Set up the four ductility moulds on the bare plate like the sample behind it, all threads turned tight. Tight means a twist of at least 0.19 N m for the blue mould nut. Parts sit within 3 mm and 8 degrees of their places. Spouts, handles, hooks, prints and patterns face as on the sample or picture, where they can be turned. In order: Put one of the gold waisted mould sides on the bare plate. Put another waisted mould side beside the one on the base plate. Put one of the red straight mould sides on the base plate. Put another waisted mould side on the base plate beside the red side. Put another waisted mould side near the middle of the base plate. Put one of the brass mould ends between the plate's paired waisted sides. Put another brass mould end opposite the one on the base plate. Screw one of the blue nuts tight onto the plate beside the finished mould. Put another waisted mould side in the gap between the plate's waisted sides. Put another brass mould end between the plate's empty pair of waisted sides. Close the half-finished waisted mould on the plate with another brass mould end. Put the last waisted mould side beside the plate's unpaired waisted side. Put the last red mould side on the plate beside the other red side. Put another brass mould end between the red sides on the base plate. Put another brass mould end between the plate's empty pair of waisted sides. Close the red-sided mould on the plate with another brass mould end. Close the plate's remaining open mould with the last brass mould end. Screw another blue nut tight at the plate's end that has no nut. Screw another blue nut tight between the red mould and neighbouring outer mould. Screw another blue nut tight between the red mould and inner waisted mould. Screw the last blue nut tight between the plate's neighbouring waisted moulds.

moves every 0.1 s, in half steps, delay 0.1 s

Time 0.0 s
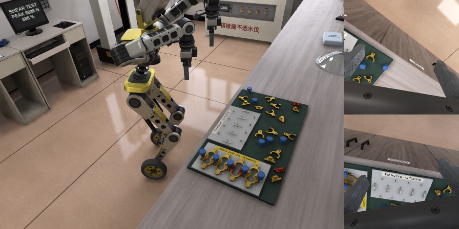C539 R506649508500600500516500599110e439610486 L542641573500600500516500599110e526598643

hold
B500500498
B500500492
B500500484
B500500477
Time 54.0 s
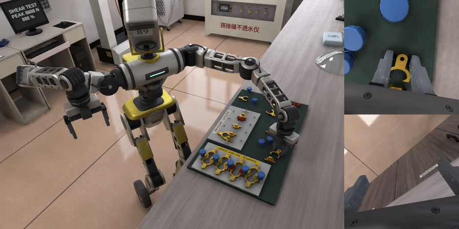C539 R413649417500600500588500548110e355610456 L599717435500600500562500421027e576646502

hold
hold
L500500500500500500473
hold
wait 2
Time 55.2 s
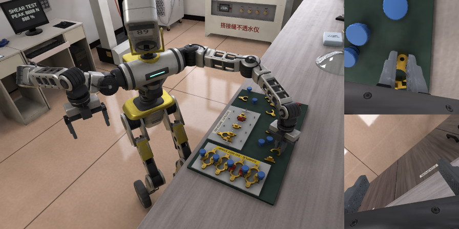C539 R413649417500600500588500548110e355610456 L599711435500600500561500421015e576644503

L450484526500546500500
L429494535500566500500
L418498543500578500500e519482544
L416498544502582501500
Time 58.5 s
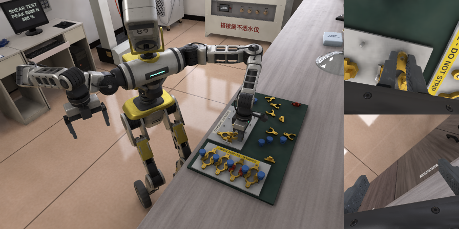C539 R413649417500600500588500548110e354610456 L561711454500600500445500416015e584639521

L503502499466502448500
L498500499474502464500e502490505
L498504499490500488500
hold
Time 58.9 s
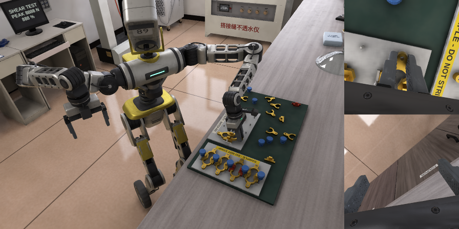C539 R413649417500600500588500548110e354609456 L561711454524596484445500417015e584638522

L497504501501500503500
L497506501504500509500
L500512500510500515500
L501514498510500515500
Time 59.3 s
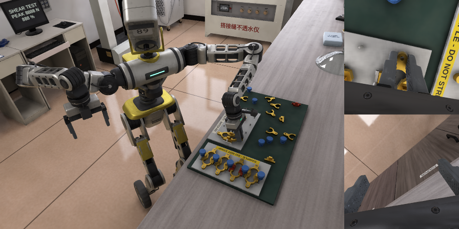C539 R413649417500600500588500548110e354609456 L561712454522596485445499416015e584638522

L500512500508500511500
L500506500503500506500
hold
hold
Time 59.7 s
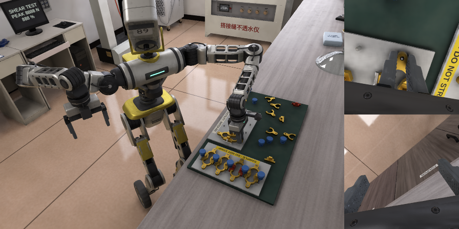C539 R413649417500600500588500548110e354609456 L561715454514599491445500416015e584639521

hold
hold
L500502500500500500525
hold
hold
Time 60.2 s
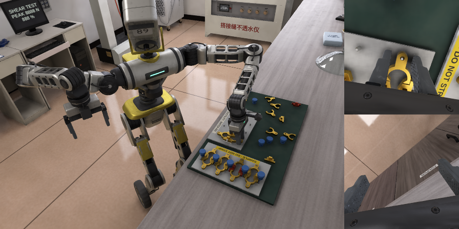C539 R413649417500600500588500548110e354609456 L561715454514599491445500416040e584639521

hold
L500492500
L500476500
L510468498499492502500
L533474497497472505500
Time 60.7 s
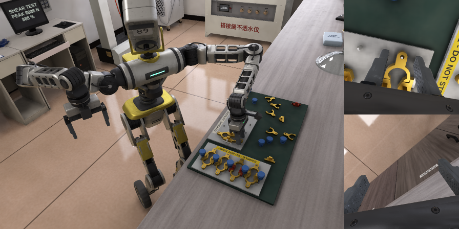C539 R413649417500600500588500548110e354609456 L561712454514599491445500416040e584638522

L562484494497446510500
L588494492496422512500
L602500491497408514500e502502510
L607500491499402515500e499500497
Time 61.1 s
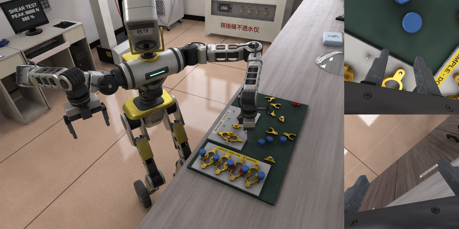C539 R413649417500600500588500548110e354609456 L574708453510599493481495402040e585638525

L607498491501402512500
L607502491502402510500
L595502492502414508500
L574500494502436505500
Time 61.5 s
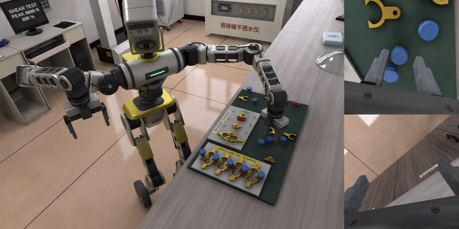C539 R413649417500600500588500548110e354610456 L598709451503600498555497416040e584639522

L546500495501460503500
L519500499502482501500
L504500500
hold
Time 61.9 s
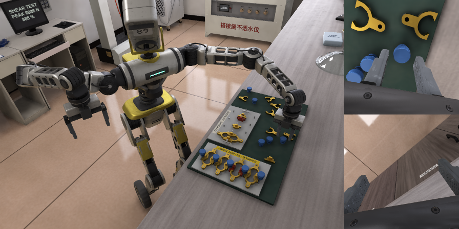C539 R413649417500600500588500548110e354610456 L609709450499600500580501440040e583641516

hold
L500512500
L500524500
L500524500
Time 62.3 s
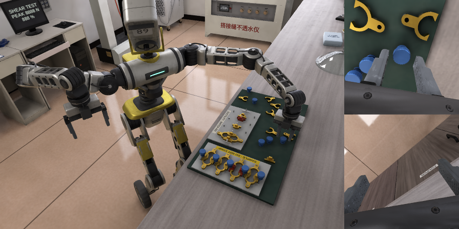C539 R413649417500600500588500548110e354610456 L609710450500600500580500439040e583641516

L500514500
L500506500
hold
hold
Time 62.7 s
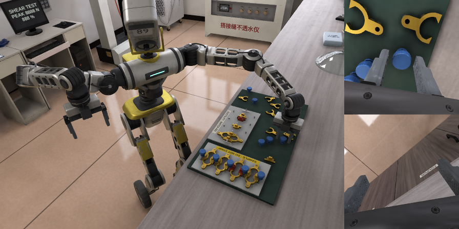C539 R413649417500600500588500548110e354610456 L609713450500600500579500439040e582643516

L500500500500500500460
hold
hold
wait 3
L500494500
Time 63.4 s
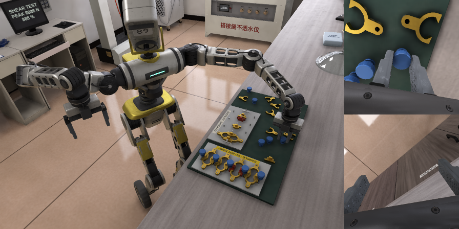C539 R413649417500600500588500548110e354610456 L609713450500600500579500439026e582643516

L500466500
L496440500
L476456503500502500500
L450486505500506500500
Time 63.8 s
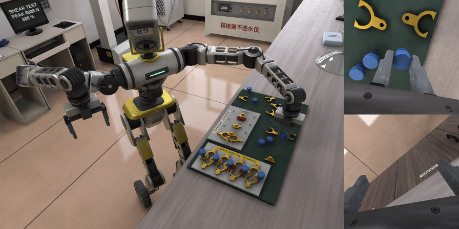C539 R413649417500600500588500548110e354610456 L608705450500600500579500439026e583640517

L419498507500510500500
L396498508500512500500e506484523
L387498508500512500500
L385500507501512503500
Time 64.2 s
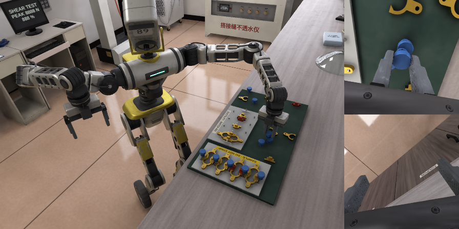C539 R413649417500600500588500548110e354610456 L588704452501600500574499433026e584637523

L384500509501514503500
L384498509500514500500
L385498507500512500500
L392500508501512503500
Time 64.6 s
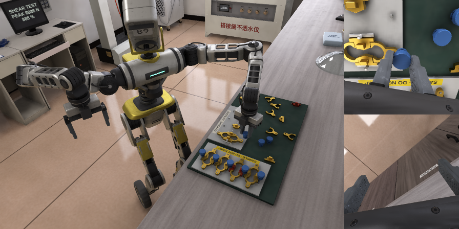C539 R413649417500600500588500548110e354610456 L563704454501600500567499426026e584636522

L417502508501510503500
L445502505500506500500
L470504502500504500500e493494483
L487506500
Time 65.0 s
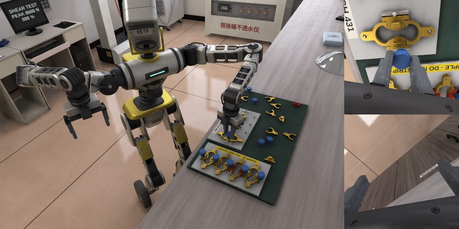C539 R413649417500600500588500548110e354610456 L546704455501600500562500422026e582636516

hold
hold
hold
L500506500
L500512500
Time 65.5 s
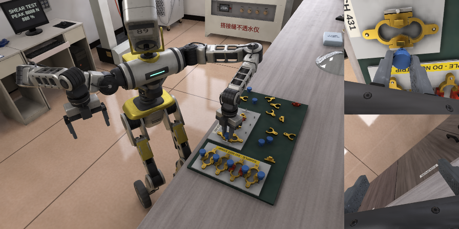C539 R413649417500600500588500548110e354609456 L545705455500600500562500422026e582635515

L500512500
L500510500
L500508500
L500506500500508500500
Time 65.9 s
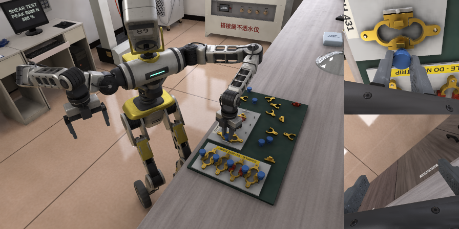C539 R413649417500600500588500548110e354610456 L545707455500600500562500422026e582636515

L500504500500550500500
L500500500500594500500
L500500500500612500500
L500500500500616500500e501496503
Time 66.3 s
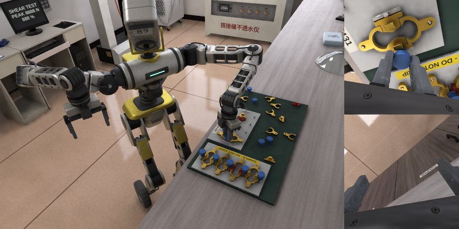C539 R413649417500600500588500548110e354609456 L545708455500600500529500404026e582637515

L500500500500616500500
L500500500500616500500
L500500500500616500500
L500500500500616500500e500498500
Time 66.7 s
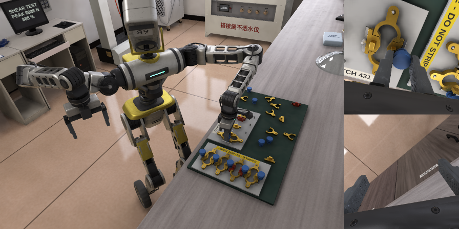C539 R413649417500600500588500548110e355610456 L545708455500600500444500417026e582637515

L500500500500618500500
L500500500500618500500
L500500500502616501500e500498500
L500500500500616500500
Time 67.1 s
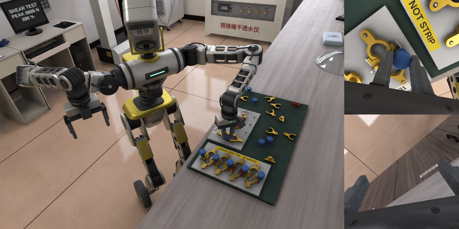C539 R413649417500600500588500548110e354610456 L546708455500600500400500492026e582637516

L500500500500616500500
L501500498500616500500
L500500500500618500500e500496500
L500500500500618500500
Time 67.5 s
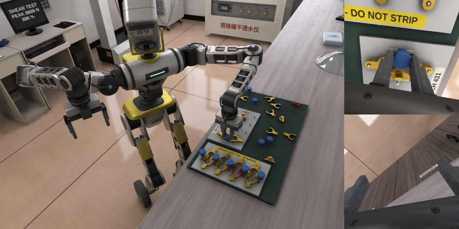C539 R413649417500600500588500548110e355610456 L546708455500600500431500572026e582637515

L500500500500616500500
L500500500500616500500
L500500500500616500500e500496500
L500500500500616500500
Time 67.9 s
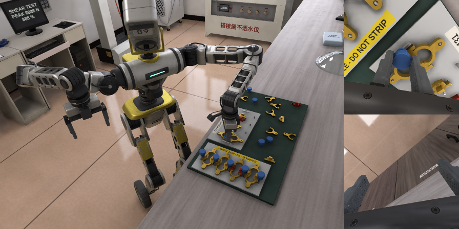C539 R413649417500600500588500548110e354610456 L546708455500600500513500599026e582637516

L500500500500618500500
L500500500500618500500
L500500500500616500500e500496500
L500500500500616500500
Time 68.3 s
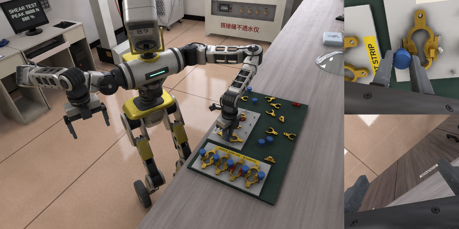C539 R413649417500600500588500548110e354610456 L546708455500600500585500552026e582637515

L500500500500616500500
L500500500500608500500
L500500500500568500500
L500500500500524500500
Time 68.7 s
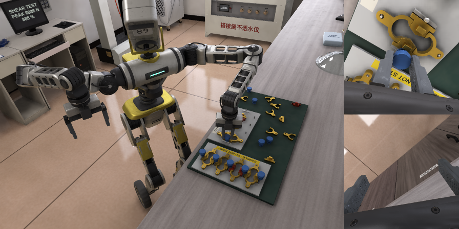C539 R413649417500600500588500548110e354609456 L546708455500600500595500469026e582637515

hold
hold
L500500500500484500510
L500500500500464500509
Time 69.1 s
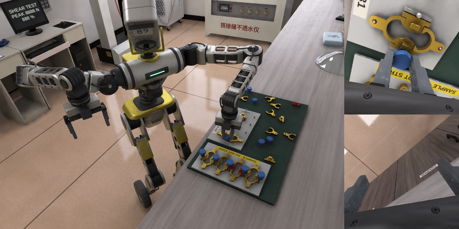C539 R413649417500600500588500548110e354609456 L546708455500600500591500459026e582638515

L500500500500430500500e497494496
L500500500500400500500
L500500500500386500500
L500500500500384500500
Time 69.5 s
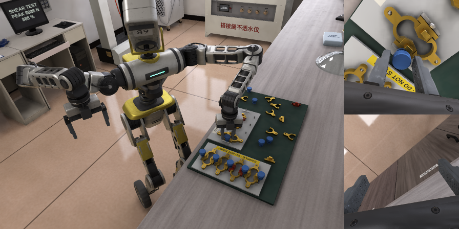C539 R413649417500600500588500548110e355610456 L546708455500600500600500508035e582637515

L500500500500384500500e500494500
L500500500500382500500
L500500500500382500500
L500500500500384500500
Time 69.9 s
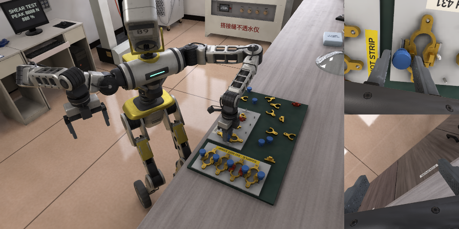C539 R413649417500600500588500548110e354610456 L546708455500600500556500583035e582637515

L500498500500384500500
L500500500500384500500e500496500
L500502500500384500500
L500500500500382500500
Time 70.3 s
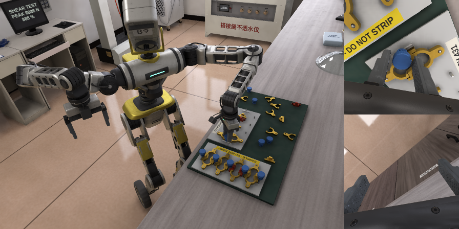C539 R413649417500600500588500548110e354610456 L546708455500600500471500596035e582637515

L500500500500382500500
L500500500500384500500e500498500
L500500500500384500500
L500500500500384500500
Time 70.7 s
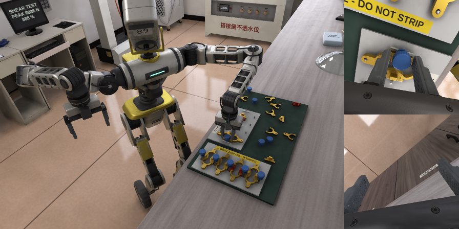C539 R413649417500600500588500548110e354609456 L546708455500600500407500537035e582637515

L499500502500384500500e497496496
L500500500501382498500
L500500500500382500500
L500500500500384500500
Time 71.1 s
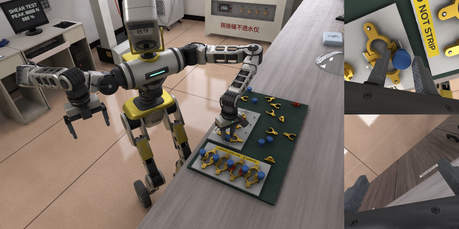C539 R413649417500600500588500548110e354610456 L546708455500600500413500450035e582637515

L500500500500384500500e500498500
L500500500500392500500
L500500500500432500500
L500500500
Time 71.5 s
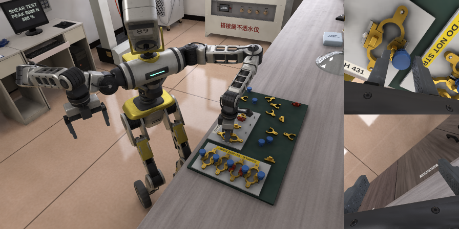C539 R413649417500600500588500548110e354609456 L546708455500600500482500402035e582637515

hold
hold
L500500500500500500465
hold
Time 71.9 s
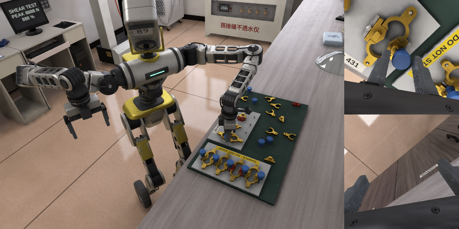C539 R413649417500600500588500548110e354609456 L546708455500600500492500400035e582637515

hold
hold
L500500500500528500500
L500500500500574500500
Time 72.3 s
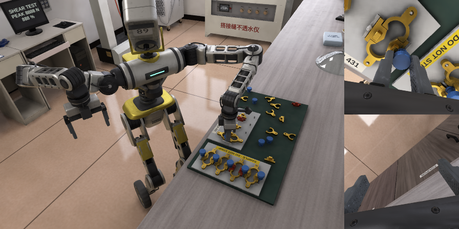C539 R413649417500600500588500548110e354609456 L546708455500600500489500401026e582637515

L500500500500606500500e497496496
L500500500500616500500
L500500500500616500500
L500500500500616500500
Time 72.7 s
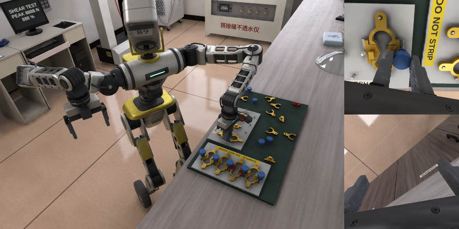C539 R413649417500600500588500548110e355610456 L546708455500600500422500438026e582637515

L500500500500616500500e500494500
L500500500500616500500
L500500500500618500500
L500500500500618500500
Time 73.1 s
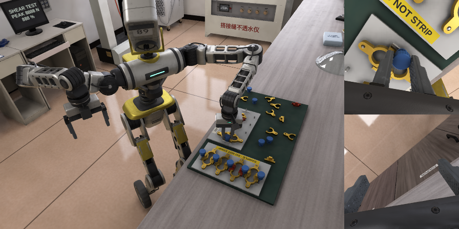C539 R413649417500600500588500548110e355610456 L546708455500600500402500522026e582637515

L500500500500616500500
L500500500500616500500e500496500
L500500500500616500500
L500500500500616500500
